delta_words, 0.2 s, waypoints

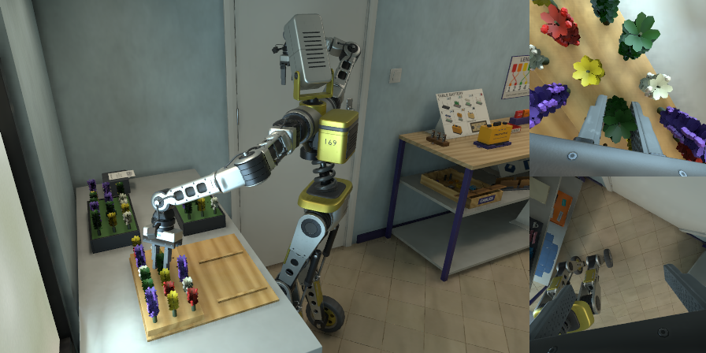R 115 364 1923, 0 100 0, 45 0 89, 110. L -317 751 995, -10 97 -24, -93 0 36, 28. Base. Camera 839, 0 41 91, 100 0 0

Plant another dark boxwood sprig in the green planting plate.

R right 0 L right 1 up 1 ccw 1 close 28 B500500500
